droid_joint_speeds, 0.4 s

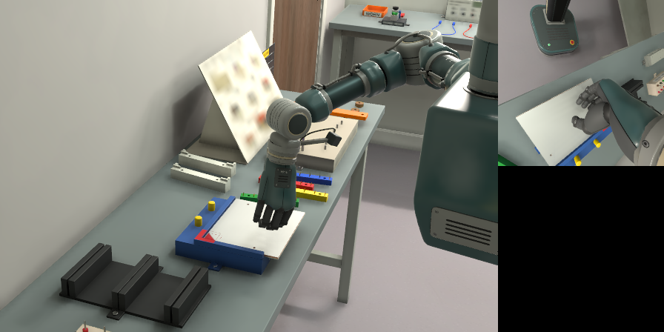R joints 85 56 -106 111 83 -64 -73, 471 -193 93, 42 -33 -84, -48 71 -52, 25, tips 15 27 124, 21 67 126, 4 67 125, -13 68 122, -27 69 109. Torso joints 736. Base. Camera -92 982 815, 43 -80 -43, -87 -49 4

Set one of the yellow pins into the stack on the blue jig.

[-0.09, -0.13, 0.16, -0.33, 0.16, 0.27, 0.41, 0.74, 0.000, 0.000, 0.000, 0.000, 0.000, 0.000, 0.000, 0.000, 0.000, 0.000, 0.000, 0.000, 0.000, 0.000, 0.000, -0.002, 0.000, 0.000, 0.000]
